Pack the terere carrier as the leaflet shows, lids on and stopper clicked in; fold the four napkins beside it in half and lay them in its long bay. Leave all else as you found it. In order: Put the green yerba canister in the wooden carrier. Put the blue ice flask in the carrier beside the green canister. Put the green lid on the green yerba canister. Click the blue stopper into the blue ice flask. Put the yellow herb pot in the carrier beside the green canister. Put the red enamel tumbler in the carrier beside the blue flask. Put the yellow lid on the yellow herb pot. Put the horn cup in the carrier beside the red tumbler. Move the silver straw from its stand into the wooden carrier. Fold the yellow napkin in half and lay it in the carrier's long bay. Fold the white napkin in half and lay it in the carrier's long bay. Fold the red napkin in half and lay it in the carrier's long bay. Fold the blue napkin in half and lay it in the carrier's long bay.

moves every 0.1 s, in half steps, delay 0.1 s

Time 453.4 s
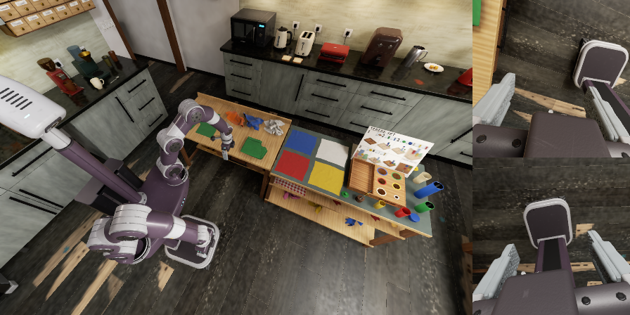C555 R460740289499600500472500404094e421622286 L479739430500600500473500404094e445627403

B567501549
B565501548
B563502546
B560501544
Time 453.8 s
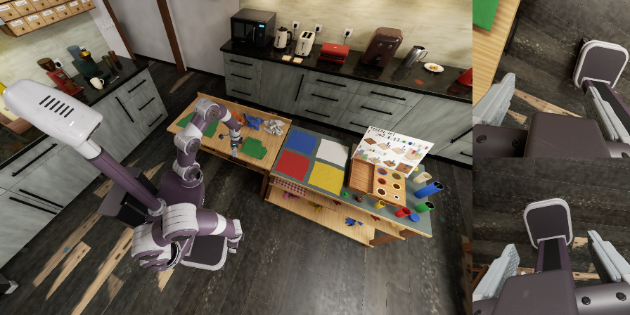C555 R493740294499600500486500401094e456622286 L491739436500600500487500401094e462627405

B557501542
B554501540
B550501537
B546500535
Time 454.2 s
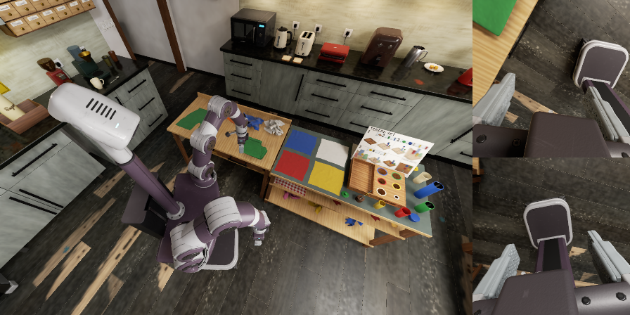C555 R519740302499600499499499400094e484622290 L501739443500600500499500400094e476626408

B543500532
B539500529
B535500525
B530500522
